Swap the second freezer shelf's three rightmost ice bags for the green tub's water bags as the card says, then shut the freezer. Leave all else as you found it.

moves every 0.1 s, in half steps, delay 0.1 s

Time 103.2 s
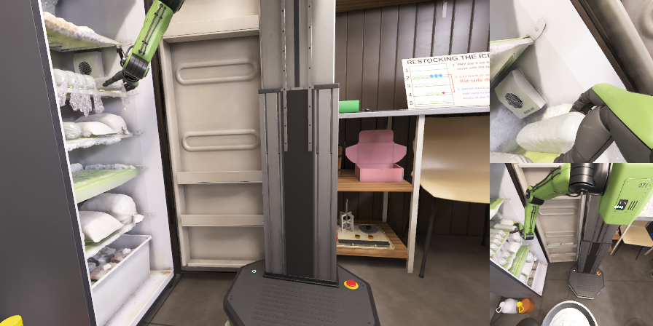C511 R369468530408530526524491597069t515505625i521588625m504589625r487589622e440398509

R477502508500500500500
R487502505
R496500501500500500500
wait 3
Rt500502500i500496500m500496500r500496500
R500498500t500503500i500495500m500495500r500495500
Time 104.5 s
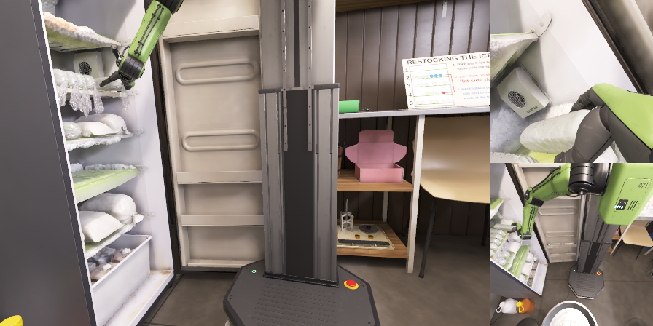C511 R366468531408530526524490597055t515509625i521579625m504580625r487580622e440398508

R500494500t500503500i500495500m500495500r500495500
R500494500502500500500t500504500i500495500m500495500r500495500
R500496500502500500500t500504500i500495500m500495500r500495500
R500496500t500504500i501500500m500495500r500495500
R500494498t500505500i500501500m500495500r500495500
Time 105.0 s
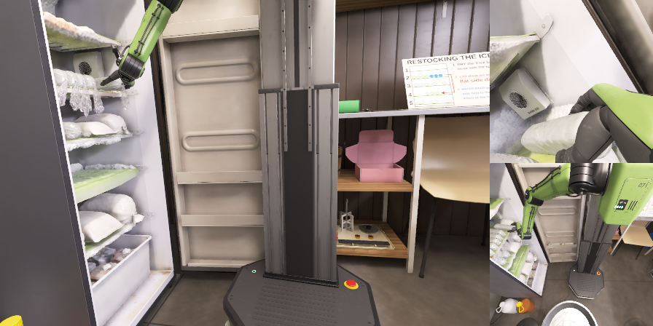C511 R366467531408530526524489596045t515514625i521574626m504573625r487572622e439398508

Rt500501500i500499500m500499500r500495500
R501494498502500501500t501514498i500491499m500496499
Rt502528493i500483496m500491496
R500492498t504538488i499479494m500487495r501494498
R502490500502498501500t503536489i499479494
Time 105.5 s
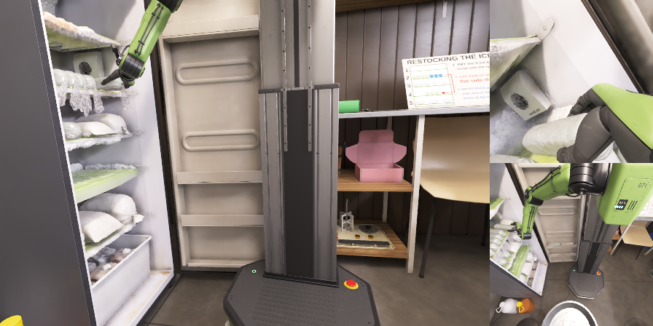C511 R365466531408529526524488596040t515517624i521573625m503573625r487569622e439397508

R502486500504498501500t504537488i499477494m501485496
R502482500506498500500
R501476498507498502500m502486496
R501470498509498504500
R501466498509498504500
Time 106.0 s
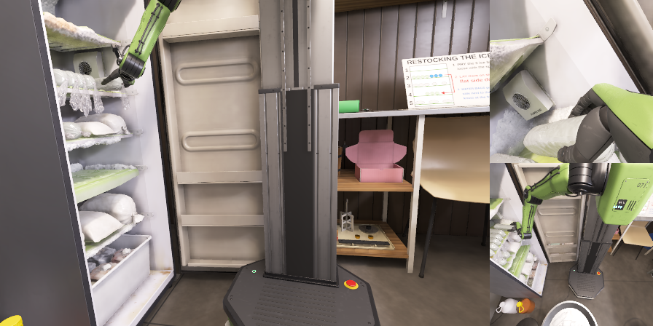C511 R365464531408528526523485596039t512517624i519571625m503571626r488568621e438396508

R503474497507498502500
Rt506537488i500486496
Rt505539487i500489497m501483495r501492498
R504498499500500500500
Ri500491497m501482494
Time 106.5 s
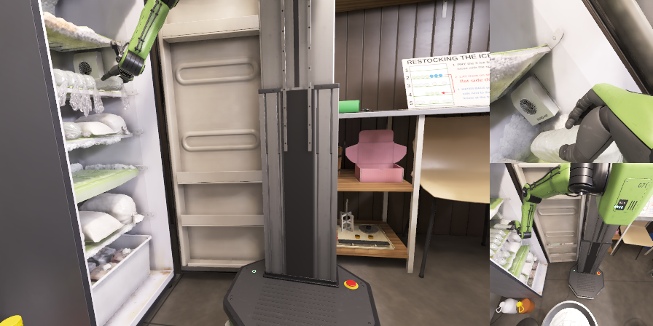C511 R365461531407526526522482596028t513521624i521557623m504571626r487570622e438394508

Rt503529492i500495499m501486496r501494498
Rt501510498i500501500m500495498r500497499
Rt500499500i500505501m500500499r500501500
R504498501500500500500t500498500i500507501m500502500r500502500
R504498499t500497500i500507501m501503500r500503500
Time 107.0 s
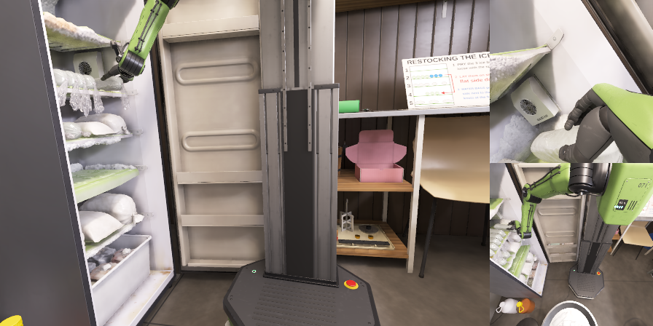C511 R365461531407526527522482596032t513518625i521559623m503572626r487571622e438394508

Rt501497499i500506500m500504500r500504500
R502500500t501491499i500516501m500511499r500511500
R500500500500500500500t502488500i500522502m500513500r500514500
Rt501491501i500519502m500510500
Rt501496501
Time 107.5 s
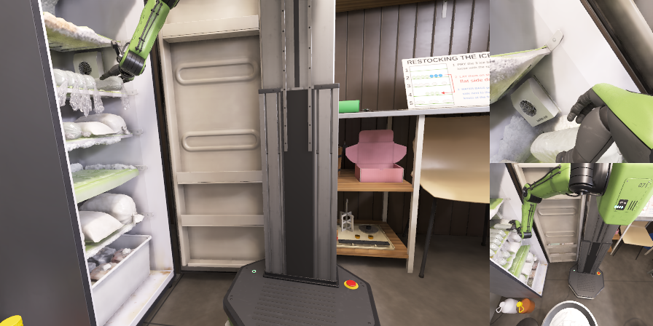C511 R366461531407526527522482596064t514506624i521584626m504586626r487586622e438394508

R501498498i500504500
R501502498
R502506500498502499500t500501500
R500514500496502499500
R500518500494502500500
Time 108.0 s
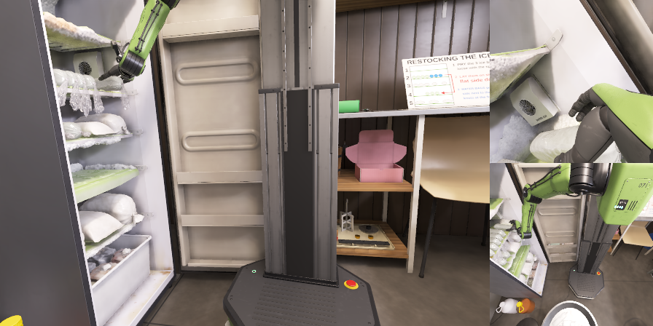C511 R366462531407527527523483596065t515507625i521586625m504587626r487587622e438395508

R500520500491502498500
R502520500491502498500
R502520500491502498500
R500520500491502498500
R500520500491502498500
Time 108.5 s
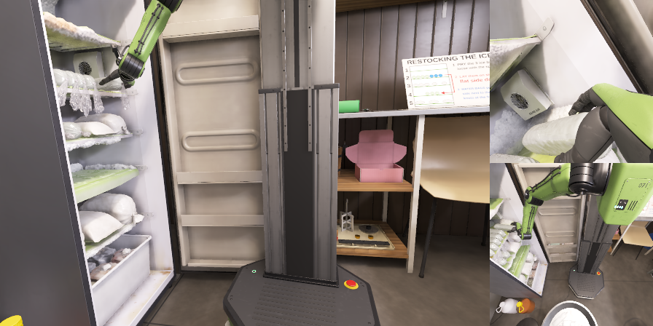C511 R366468531408530526525491596065t515507625i521586625m504587626r487587622e440398507

R500518500493502498500
R502512500
hold
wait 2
R500500500t500503500i500495500m500495500r500495500
hold
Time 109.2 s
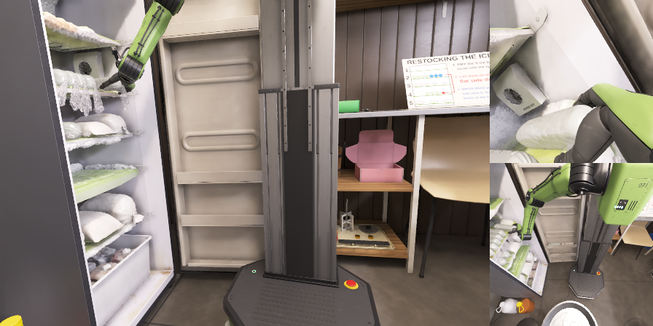C511 R366470530409531526525492596064t515507625i521586625m504586626r487587622e440400507

Rt500503500i500495500m500495500r500495500
Rt500503500i500495500m500494500r500495500
Rt500503500i500495500m500494500r500495500
Rt500503500i500495500m500494500r500495500
Rt500504500i500495500m500494500r500495500
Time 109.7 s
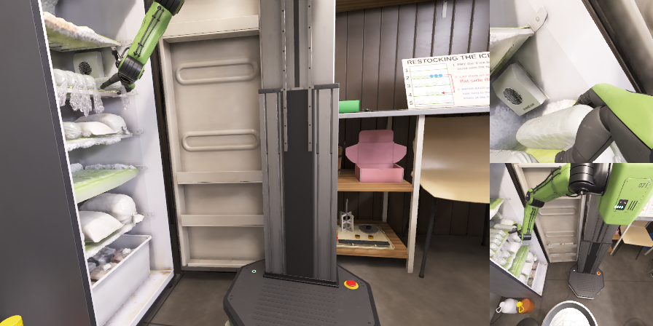C511 R366470531409531526525492596051t515511625i521578626m504577626r487578622e440400507

Rt500504500i500499500m500494500r500495500
Rt500504500m500494500r500495500
Rt500505500m500497500r500495500
Rt500505500m500499499r500495500
Rt500505500r500495500
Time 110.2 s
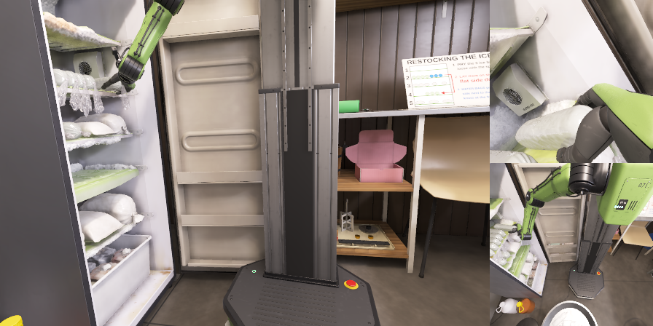C511 R366470531409531526525492596042t515517625i521577626m503572626r487570622e440400507

Rt500507499i500495500m501495499r500497500
Rt501521495i500487497m501490497
Rt503533489i499480495m501486496
Rt503536487i499478494m500486495
Rt503536487m500485495r500499500
Ri500478495
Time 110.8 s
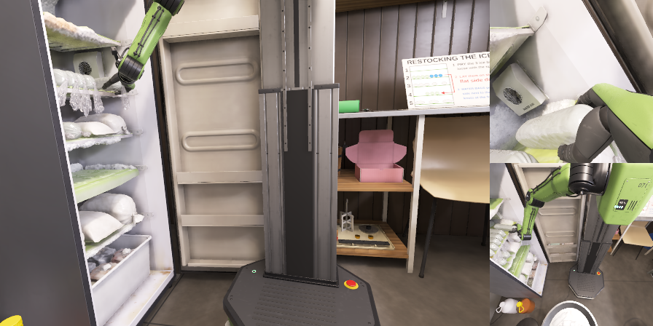C511 R366470531409531526525492596037t515521624i520575625m503572626r487567622e440400507

Rt504535488m501484495
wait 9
R502496500
hold
hold
R502492500500500502500
R502490500502498501500
R502486500
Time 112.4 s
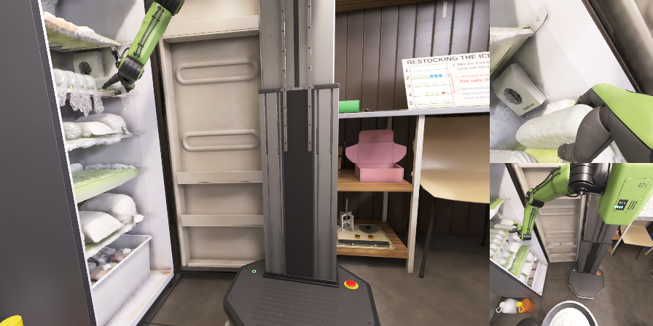C511 R366470531409531526525492596038t515520624i521575625m503571626r487566622e440400507

R502484500504498501500
R502480500505498503500
R504478499
R504476499507498502500t505537487m502486495
R503472497
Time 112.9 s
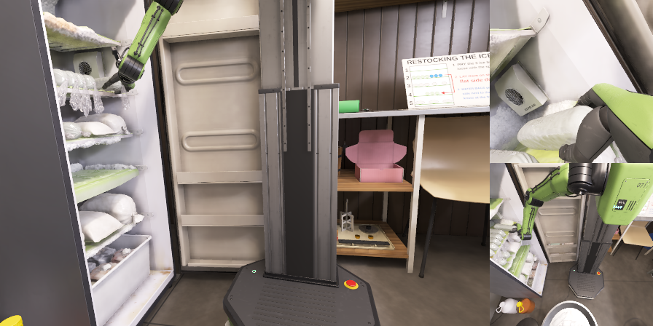C511 R366470531408531526524491597038t513520624i519575625m503571626r487566622e440399508

hold
hold
hold
R504482499503500503500
R504488499502500501500
R504492499500500500500
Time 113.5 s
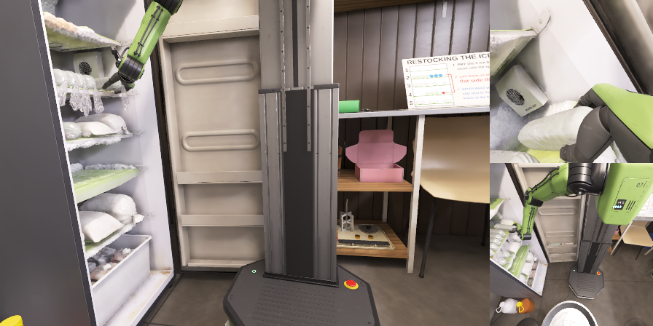C511 R365469531409530526525491596038t512520624i519575625m503572626r487566622e440399507

R504498499500500500500
hold
hold
hold
R503496497t502519496i500489498m500492498
Rt499500500i499500500m500499500
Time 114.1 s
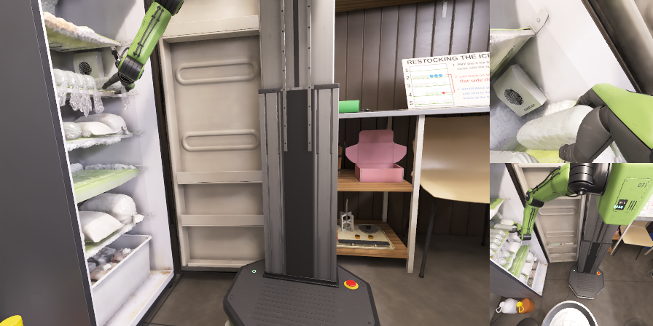C511 R366470531409531527526492596039t513520624i520575625m504572626r487566622e440400507

Rt500499500i500502500m500502500r500502500
R503498497t500498500i500503500m500503500r500503500
R503500497498500500500t501497500i501504500m500504500r500505500
Rt501492500i501507500m500507500r500512500
Rt502486499i501514500m500514499r500516500
R504502501t502489500i501511500r500514500
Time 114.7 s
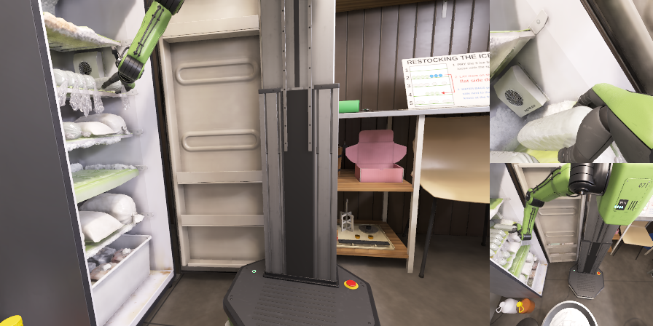C511 R366469530409530527525492596057t514511625i520585626m504581626r487578622e440400507

R508506498i500504500r500511500
R513508495498500499500t501499500
R515508492496500499500i500498500
R515508494
R514510497496502499500
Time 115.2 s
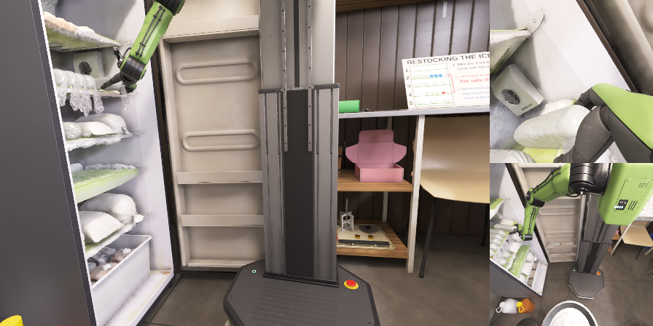C511 R368471529409532526525494597069t515505624i521589626m504589625r487589622e441400508

R512512497
R507516496496502499500
R505518497494502500500
R503520497493502498500
R504520499493502498500
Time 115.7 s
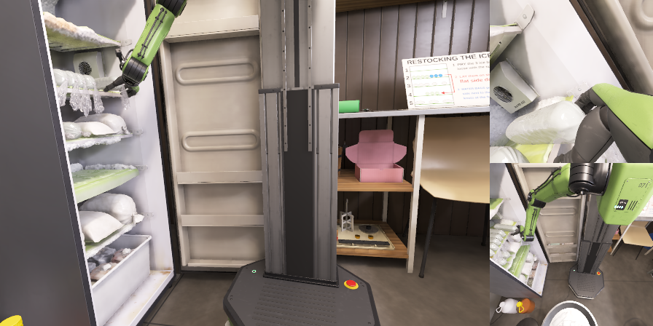C511 R371475529409533526527498596069t515505624i521589626m504589625r487589622e443403508

R502520500493502498500
R502520500494502500500
R502514500496502499500
hold
R500500500
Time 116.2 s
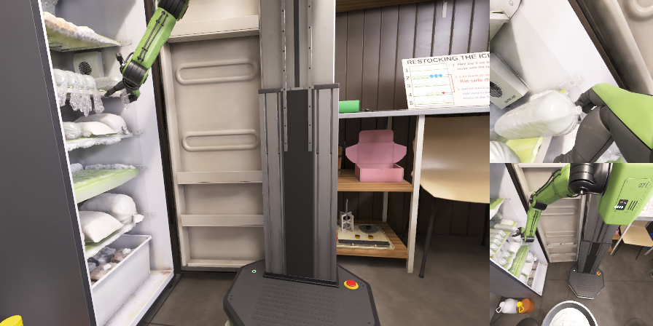C511 R371480529410536526529502596069t515505624i521589626m504589625r487589622e444405507

hold
Rt500505500i500497500m500496500r500496500
Rt500506500i500496500m500495500
Rm500495500r500496500
Rt500505500i500496500m500495500r500495500
Rt500504500i500496500m500495500r500495500
Rt500504500i500496500m500495500r500495500
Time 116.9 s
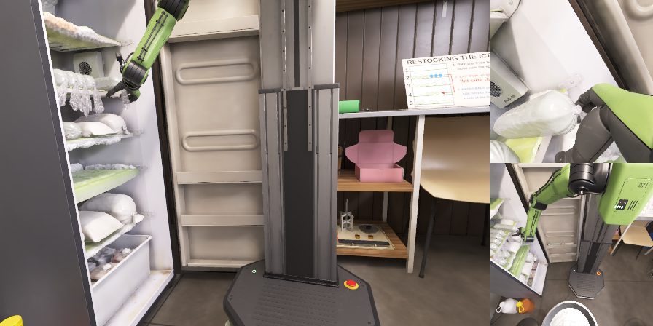C511 R371479529410536526529502596057t515512624i521584626m504583625r487583622e444405507

Rt500504500i500495500m500495500r500495500
Rt499504500i500495500m500495500r500495500
Rt499504500i500495500m500495500r500495500
Rt500504500i500495500m500495500r500494500
Rt500504500i500494500m500495500r500494500
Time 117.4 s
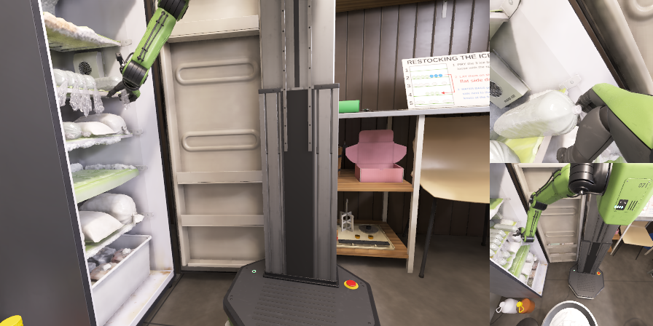C511 R371479529410536526529502596043t515517624i521577626m504575625r487575622e444405507

Rt500504500i500494500m500495500r500494500
Rt500504500i500494500m500495500r500494500
Rt500504500i500494500m500495500r500494500
Rt500504500i500494500m500495500r500494500
Rt500504500i500494500m500495500r500494500
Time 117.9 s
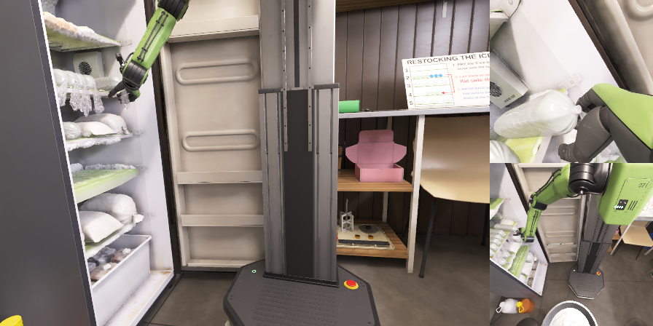C511 R371479529410536526529502596029t515523624i521568626m504567625r487566622e444405507

Rt500504500i500494500m500495500r500494500
Rt500504500i500494500m500495500r500494500
Rt500505500i500494500m500495500r500494500
Rt500505500i500493500m500495500r500494500
Rt500505500i500493500m500495500r500494499
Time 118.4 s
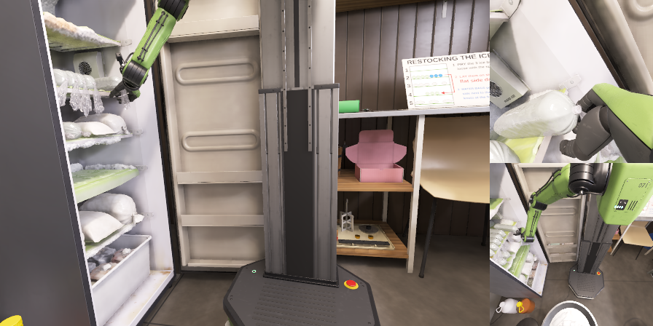C511 R371479529410536526529502596015t515529624i521559626m504560625r487557622e444405507

Rt500505500i500493499m500495500r500495499
Rt500505500m500494500
Rt500505500m500494500
Rt500505500
Rt500505500
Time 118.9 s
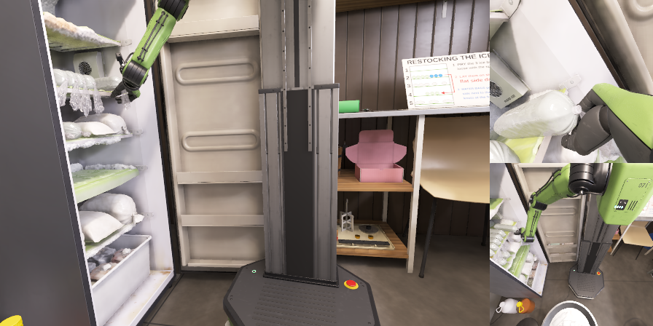C511 R371479529410536526529502596000t515536624i521551625m504551626r487551621e444405507

Rt500505500
Rt500502499
Rt501510496i500494498m500498498
Rt502522491i499487495m501494497
Rt503525489i499485494m501493496
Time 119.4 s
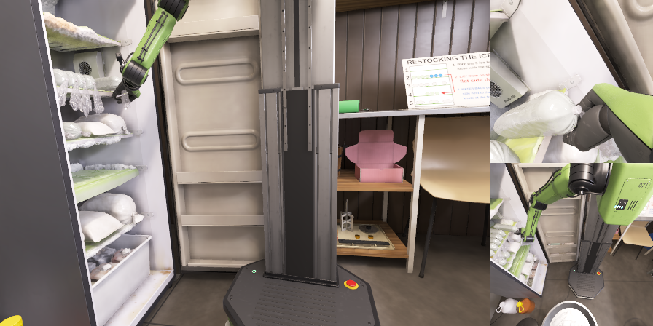C511 R371479529410536526529502596000t515542623i521551625m504549624r487551621e444405507

Rt502515494i499490496m500497498
Rt500504498i498495498m500497499r500496500
Rt499497500i496499499m500499500
hold
Ri500498499m500501500r500503500
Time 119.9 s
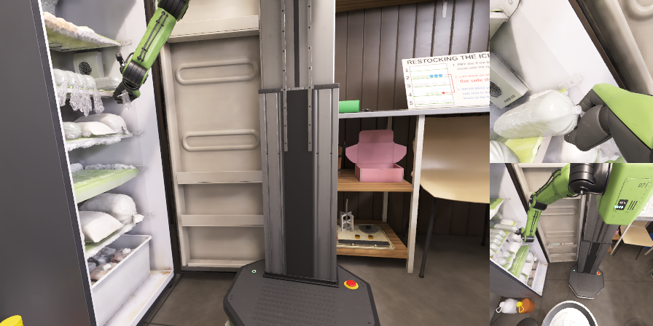C511 R371479529410536526529502596000t514542623i521551625m504548625r487548621e444405507

Rr500503500
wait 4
Rm500498500
hold
Rm500501500
hold
hold
R502496500502500500500
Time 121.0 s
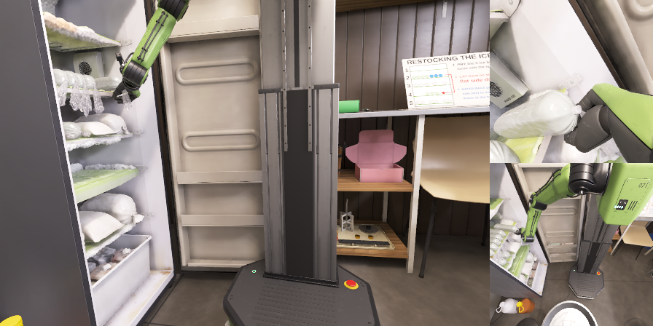C511 R371479529410536526529502596000t514542623i522551625m504549625r487551621e444405507

R502492500
R500488500502498501500m500498500
R500486498502498501500m500497500
R500484498504500501500
R501482498506500500500
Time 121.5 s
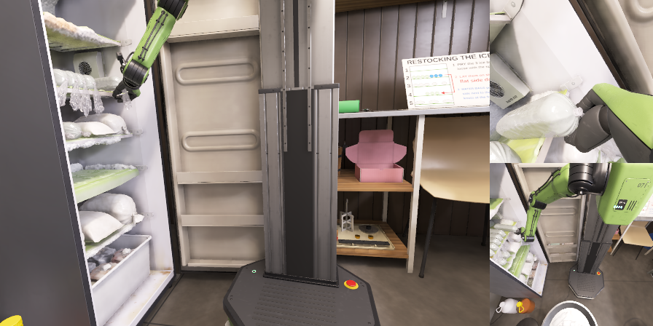C511 R371478529410535526528501596000t514542623i521552625m504548625r487551621e443404508

hold
hold
R501482498504500501500
R500480498506500500500
R500478498
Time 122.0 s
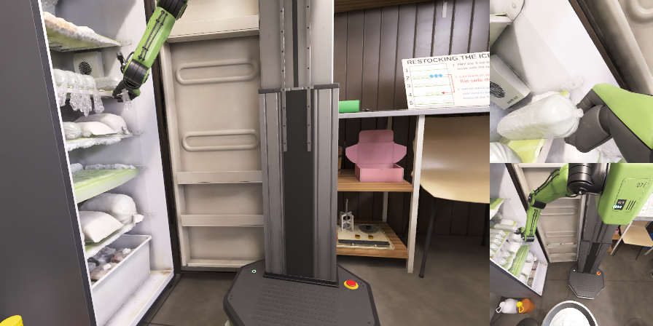C511 R371478529410535525527501596000t514542623i521552625m504548625r487551621e443403508

R501476498508500500500t501506498i500494498m500498499r500499500
Rt503519492i499486495m501494497r501497499
R506500499501500498500t504527486i498482491m501492495r501496498
Rt505529485i498480490m501491495r501496498
Rt505526487i497481491r500498499
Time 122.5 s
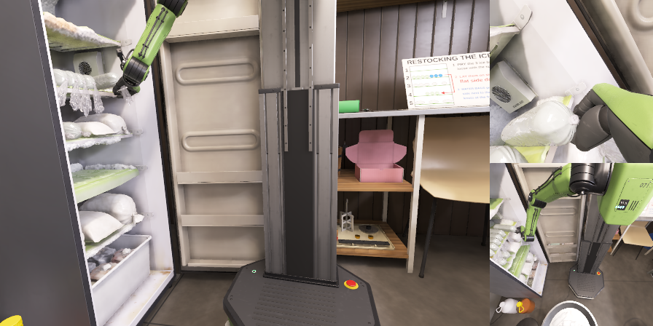C511 R371475528409533526527498596000t513546621i520550625m503547625r488547620e442402508

Rt506526486i499480490
R503498497t506527485i499479489
Ri498479489m503491495
Rr500499500
Rt506523488i498481491m503492496
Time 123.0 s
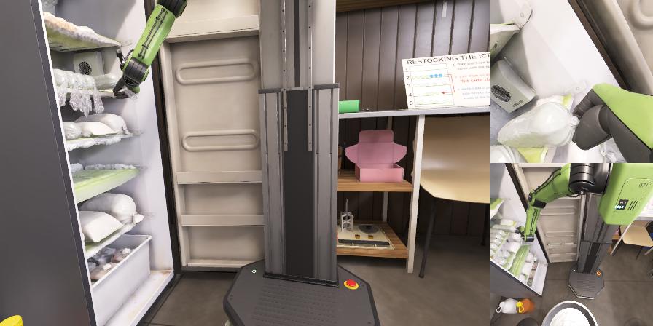C511 R371475529410534526527497596000t513548621i521550625m502547625r488546619e442402508

R500502500t505517492i499485493m502494496r500501501
Rt504510496i499489495m502495497
R502502500t502509496i499489495m499495497
R502502500498500500500t504513494i500486494m501495497
R500504500t503510496i499489496m501496498
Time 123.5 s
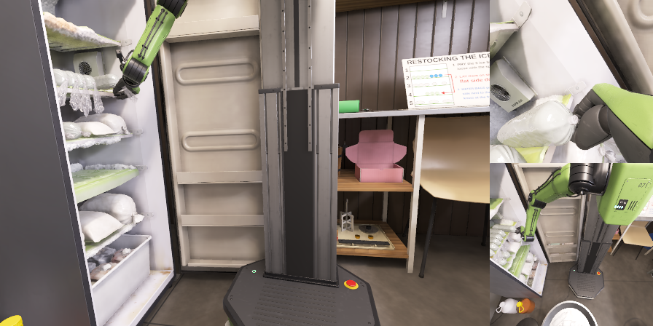C511 R371476529410534526527498596000t514547622i521552626m504547625r488547620e443402508

Rt503513494i499487494m501495497
R502502500t504517492i499484493m501493496r500499500
R501502498500500500500t503515493i498485494m500494497
R501504498t502512495i497489495m500495497r500500501
R501504498498500500500t503513495i497487495r500499500
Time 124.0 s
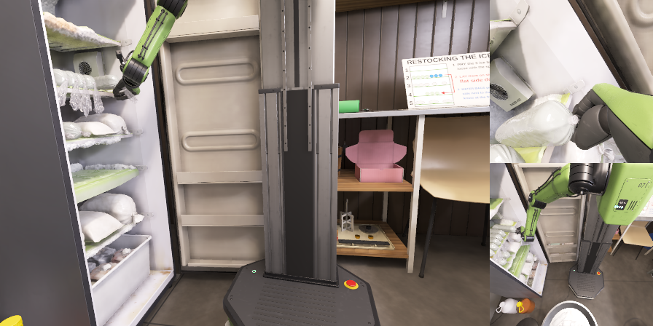C511 R371477529410534526528499596000t514547622i522551626m504547625r488546621e443403507

Rt503516492i497485493m501494496
R500502500t505520490i498483492m501493496r500498499
Rt503513494i499486494m501495497r500499500
R500504500500500500500t503509497i499489496m500495498
R502504500t503511495i498488495
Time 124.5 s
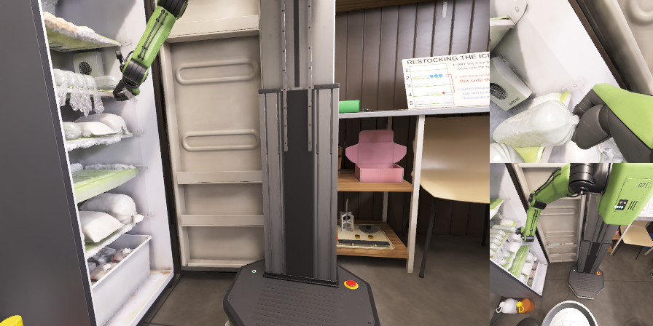C511 R371477529410535526528500596000t514547622i521552626m504548625r488545621e443404507

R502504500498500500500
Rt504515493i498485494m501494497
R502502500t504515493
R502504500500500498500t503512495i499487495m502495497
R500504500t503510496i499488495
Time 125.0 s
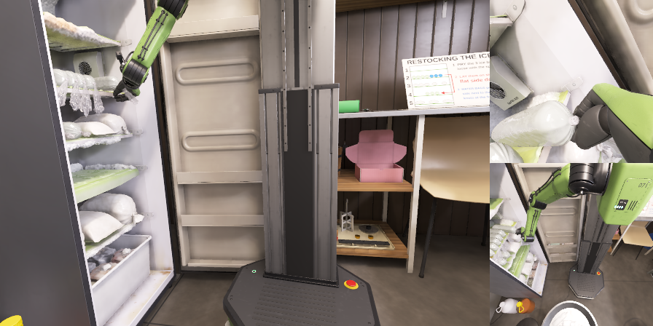C511 R371478528410535526528501596000t514547622i521552626m504547625r488545621e443404507

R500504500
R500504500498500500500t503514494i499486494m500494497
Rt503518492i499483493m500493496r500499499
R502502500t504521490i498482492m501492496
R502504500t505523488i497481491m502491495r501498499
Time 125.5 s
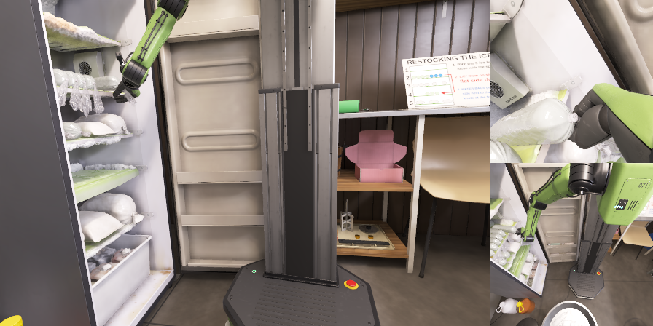C511 R371479528410536526528501596000t515548622i524550626m505547625r488544620e443405507

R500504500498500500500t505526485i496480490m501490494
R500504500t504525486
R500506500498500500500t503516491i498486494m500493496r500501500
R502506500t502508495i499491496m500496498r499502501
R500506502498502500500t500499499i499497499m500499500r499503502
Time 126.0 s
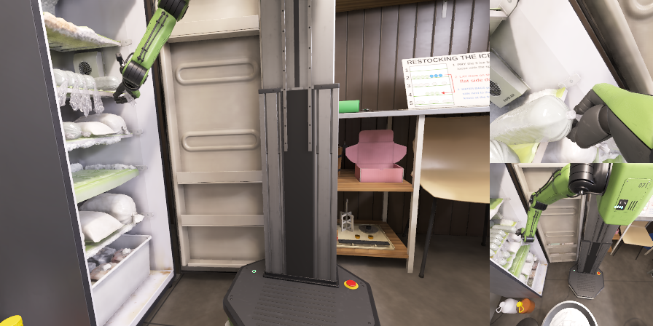C511 R371480528410536526529503596000t514550621i524548625m503546625r489543620e444405506

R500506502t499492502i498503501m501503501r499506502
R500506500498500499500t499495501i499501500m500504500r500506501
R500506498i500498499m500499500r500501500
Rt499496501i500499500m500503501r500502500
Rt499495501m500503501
